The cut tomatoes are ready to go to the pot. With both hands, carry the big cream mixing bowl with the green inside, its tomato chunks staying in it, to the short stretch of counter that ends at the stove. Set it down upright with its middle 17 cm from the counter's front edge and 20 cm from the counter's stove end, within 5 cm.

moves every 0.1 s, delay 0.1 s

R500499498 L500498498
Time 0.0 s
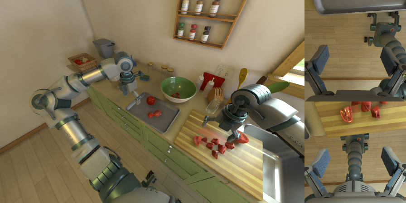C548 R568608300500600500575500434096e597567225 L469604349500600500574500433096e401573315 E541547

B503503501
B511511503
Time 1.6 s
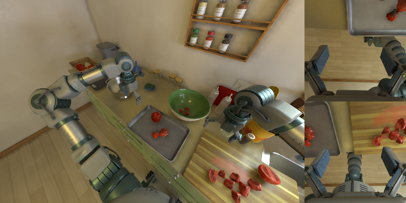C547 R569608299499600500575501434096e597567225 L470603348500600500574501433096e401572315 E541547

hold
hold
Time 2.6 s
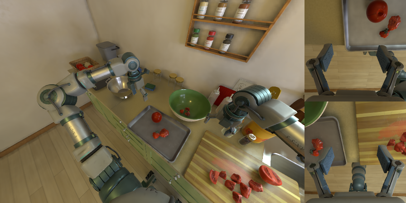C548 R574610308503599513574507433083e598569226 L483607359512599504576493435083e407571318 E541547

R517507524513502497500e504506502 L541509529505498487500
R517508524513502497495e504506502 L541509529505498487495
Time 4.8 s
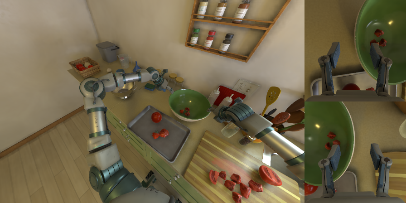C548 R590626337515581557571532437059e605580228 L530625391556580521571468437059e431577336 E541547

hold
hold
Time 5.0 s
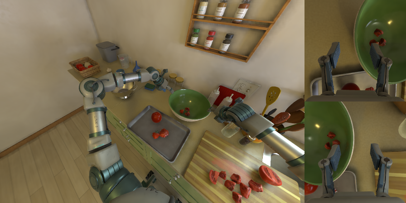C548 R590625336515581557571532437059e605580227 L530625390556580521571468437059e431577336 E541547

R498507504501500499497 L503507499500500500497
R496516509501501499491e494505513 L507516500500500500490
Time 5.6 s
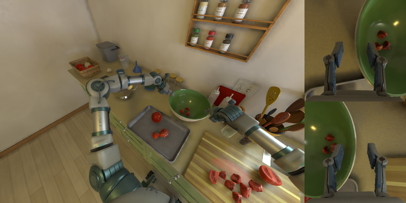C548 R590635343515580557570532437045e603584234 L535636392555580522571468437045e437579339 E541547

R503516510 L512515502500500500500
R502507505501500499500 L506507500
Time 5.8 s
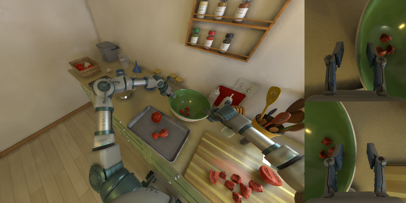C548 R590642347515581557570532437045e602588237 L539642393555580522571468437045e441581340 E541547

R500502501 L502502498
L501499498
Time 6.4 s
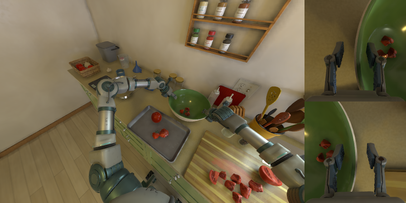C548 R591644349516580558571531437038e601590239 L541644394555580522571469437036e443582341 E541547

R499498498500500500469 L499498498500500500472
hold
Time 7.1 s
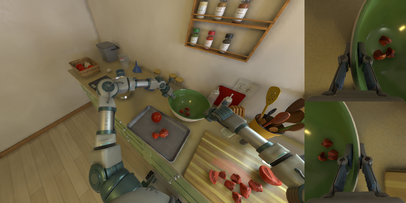C548 R589644350514580559572532439008e601590240 L542644394556580521570468436008e443582342 E541547

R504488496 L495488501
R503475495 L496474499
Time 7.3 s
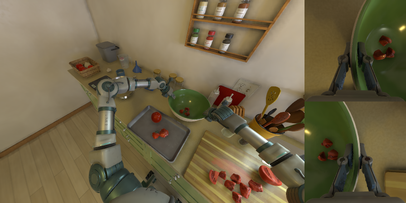C548 R589644350514580559572532439008e601590240 L541644393556580521570468436008e443582341 E541547

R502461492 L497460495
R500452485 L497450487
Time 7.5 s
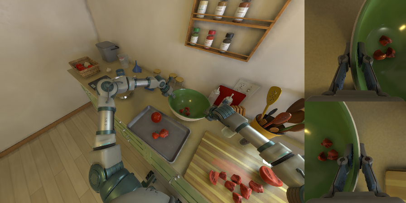C548 R589639348513581558572532438008e600587237 L541639392555581520570468436008e442579338 E541547

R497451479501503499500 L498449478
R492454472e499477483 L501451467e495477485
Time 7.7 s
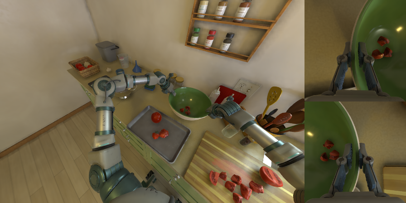C548 R590630345516581557571531436013e601582233 L540630390555581521571469437014e440575336 E541547

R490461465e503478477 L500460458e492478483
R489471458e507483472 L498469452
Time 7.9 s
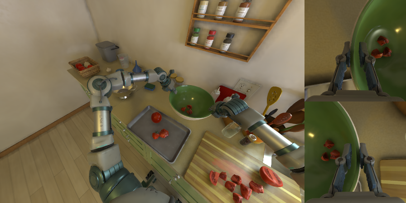C548 R589622339517580557570531436014e602577227 L539622384555581522571469437016e438570332 E541547

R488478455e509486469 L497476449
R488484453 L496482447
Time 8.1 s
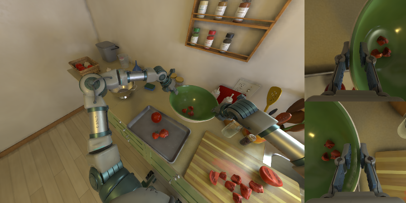C548 R588618333517580557570531436016e603575224 L538618377555581522571469437018e436568330 E541547

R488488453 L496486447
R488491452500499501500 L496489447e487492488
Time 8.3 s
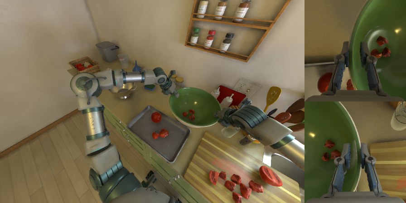C548 R586616323517580557570531436017e605573216 L537616368554581522572469437020e432565326 E541547

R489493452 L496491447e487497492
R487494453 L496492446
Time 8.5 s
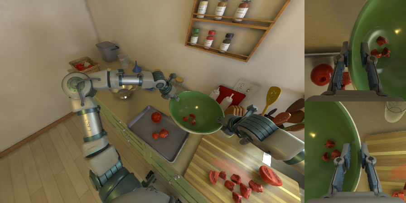C548 R585615313517580557570531436015e608572208 L535615358554581522572469438018e428562324 E541547

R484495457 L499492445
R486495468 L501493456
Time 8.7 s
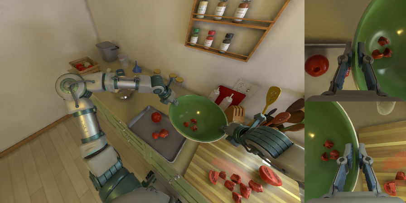C548 R584615303517580557570531436009e610572199 L532615349554581523572470438009e424562321 E541547

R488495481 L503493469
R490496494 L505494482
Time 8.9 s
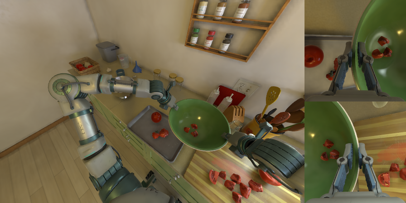C548 R583615295516580557571531436009e611573193 L531615341554581523572470437009e423560319 E541547

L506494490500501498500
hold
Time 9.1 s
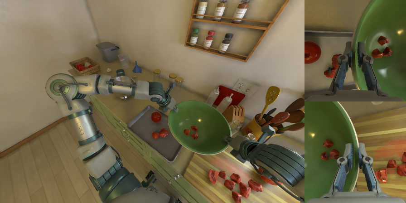C548 R582615292516581557571531436009e612574191 L531615338553582522572470437009e422560319 E541547

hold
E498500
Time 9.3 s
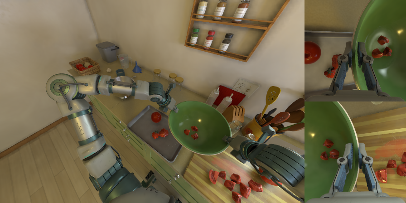C548 R582615292516581557571531436009e612573191 L531615338553582522571470437009e422560318 E541547

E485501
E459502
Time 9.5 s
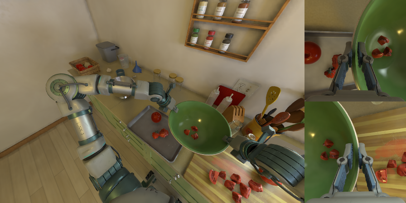C548 R582615292516581557571531436009e612573191 L531615338553582522571470437009e422560318 E541547

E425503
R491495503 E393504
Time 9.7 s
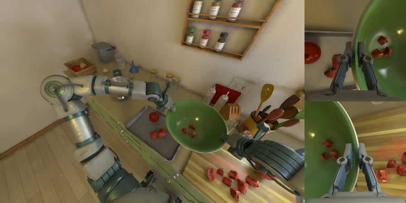C548 R576615300511581558576531443009e615573202 L520615341551582527577470444009e414560311 E536547

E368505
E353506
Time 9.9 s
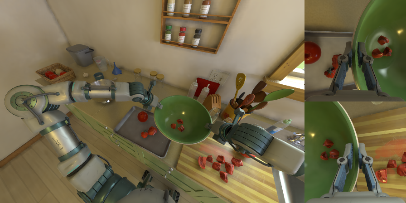C548 R563615312501581559585531457009e618573221 L501615343546582535585470457009e402560296 E526548

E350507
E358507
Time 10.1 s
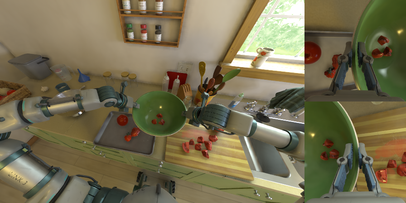C549 R526614331478581555595531492009e611573268 L457615336529582550595470493009e383559254 E504548

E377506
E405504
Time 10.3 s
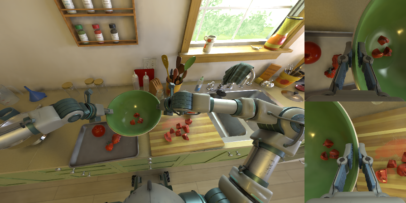C550 R493614335463581546593531522009e594573301 L426615319513582556593470522009e381559219 E486549

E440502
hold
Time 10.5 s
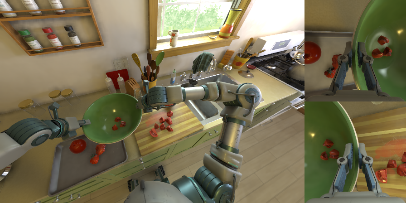C550 R476614333455581539588531537009e580572316 L412614306503582558588470538009e384559199 E476550

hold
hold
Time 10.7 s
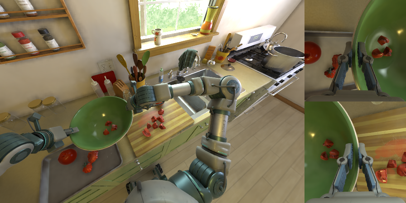C551 R466614330452581534584531545009e572572323 L405614298498582558584470546009e387559189 E471550

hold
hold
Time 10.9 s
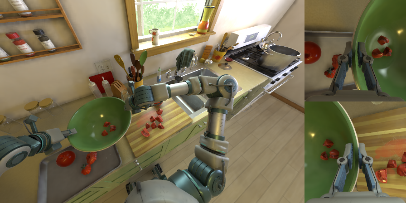C551 R465614330452581534583531546009e571572324 L405614296497582558583470547009e388559187 E470550

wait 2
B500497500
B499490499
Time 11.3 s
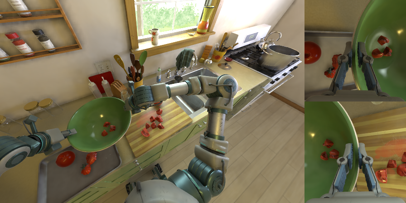C551 R465614330452581534583531546009e571572324 L405614296497582558583470547009e388559187 E470550

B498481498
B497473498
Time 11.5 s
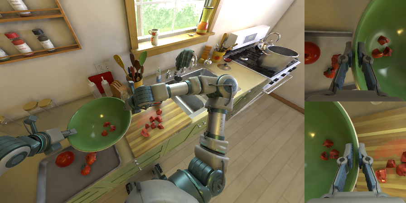C550 R466614330452581534584530546009e572572325 L405615297498582558583469546009e389559188 E470550

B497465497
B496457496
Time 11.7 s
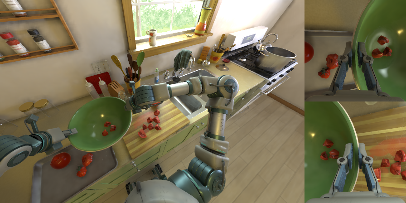C550 R467614331452581534584530546009e575573326 L407615297497582558583470546009e392558190 E470550

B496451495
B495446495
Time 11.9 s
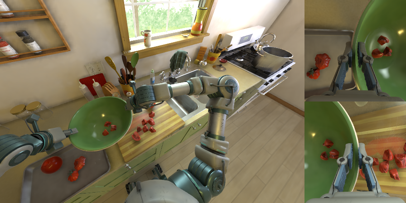C550 R467614331452581534583531546009e572573325 L407615297497582558583470547009e389558189 E470550

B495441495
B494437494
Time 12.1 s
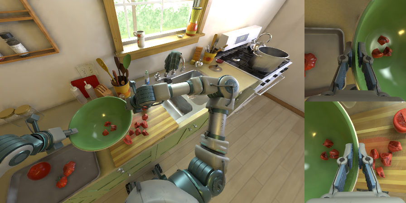C550 R467614331452581534583531546009e571573324 L406614297497582557583470547009e387558188 E470550

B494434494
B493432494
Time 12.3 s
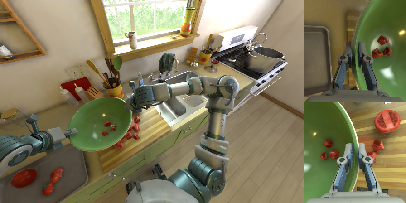C550 R466614331452581534583531546009e570573324 L406614297497582558583470547009e387558187 E470550

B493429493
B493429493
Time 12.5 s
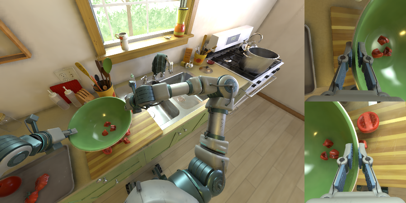C551 R466614330452581534583531546009e569573324 L406614297497582558583470547009e386558187 E470550

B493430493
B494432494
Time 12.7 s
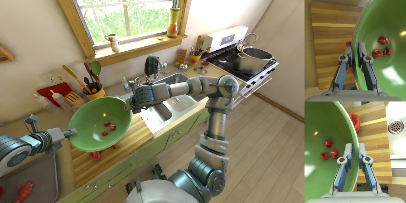C551 R465614330452581534583531546009e571573324 L405614297497582557583470547009e388558188 E470550

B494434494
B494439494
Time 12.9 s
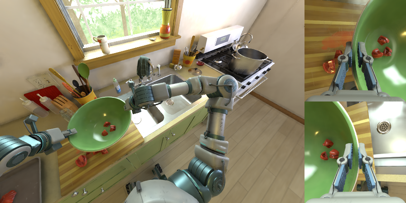C551 R465614330451581534583531546009e567573323 L405614296497582557583470547009e384558186 E470550

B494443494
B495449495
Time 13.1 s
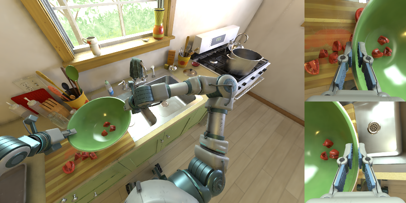C551 R465614330451581534583531546009e567572323 L404614296497582557583470547009e384559185 E470550

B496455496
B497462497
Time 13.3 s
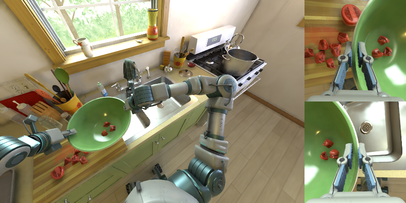C551 R464614330451581534583531546009e567572323 L404614296497582557583470547009e384559186 E470550

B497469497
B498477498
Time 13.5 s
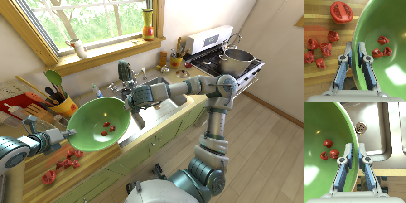C551 R464614329451581534583531546009e567572323 L404614296497582557583470547009e384559185 E470550

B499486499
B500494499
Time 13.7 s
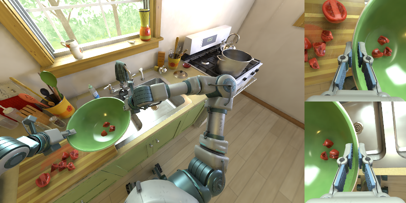C551 R464614329451581534583531546009e567572323 L403614296497582557583470547009e384559185 E470550

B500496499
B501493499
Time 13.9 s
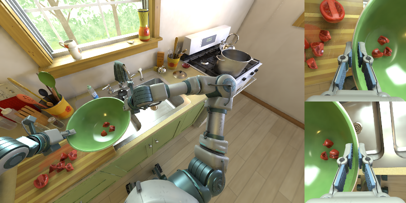C551 R463614329451581534583531546009e567572323 L403614296497582557583470547009e385559186 E470550

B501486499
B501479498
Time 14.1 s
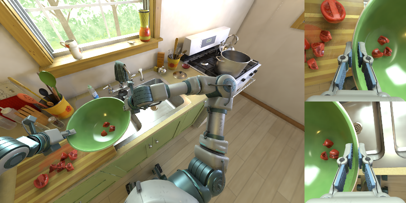C550 R465614330452581534584530546009e571572325 L404615296498582558583469546009e388559187 E470550

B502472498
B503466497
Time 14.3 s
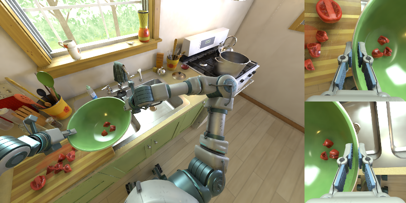C550 R466614330452581534584530546009e572572325 L406615297498582558583469546009e389559188 E470550

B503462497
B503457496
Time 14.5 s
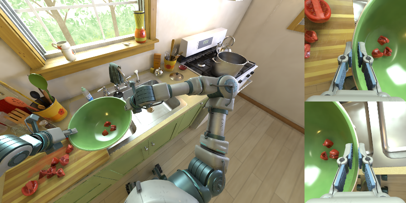C550 R467614331452581534583530546009e572573325 L406614297497582558583470546009e389558188 E470550

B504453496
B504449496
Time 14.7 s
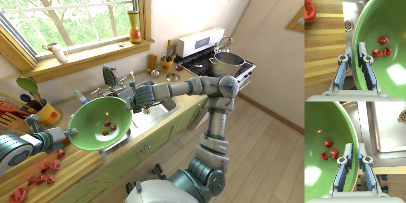C550 R466614331452581534583531546009e571573324 L406614297497582558583470547009e388558188 E470550

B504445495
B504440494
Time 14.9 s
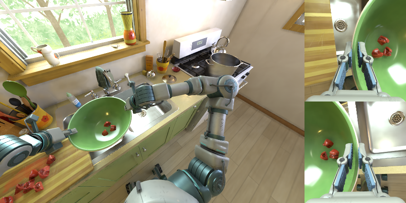C550 R466614330452581534583531546009e570573324 L406614297497582558583470546009e387558187 E470550

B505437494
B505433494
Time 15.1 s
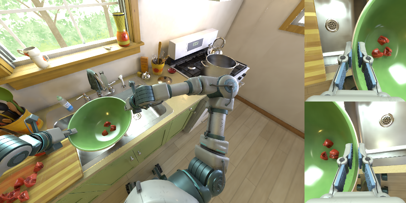C550 R466614331452581534583530546009e570573324 L406615297497582558583470546009e387558187 E470550

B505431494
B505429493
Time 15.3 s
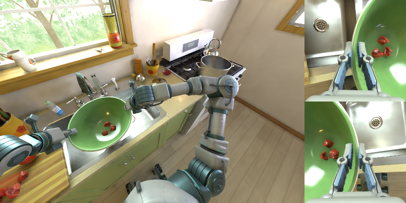C550 R466614330452581534583531546009e570573323 L406614297497582558583470546009e386558186 E470550

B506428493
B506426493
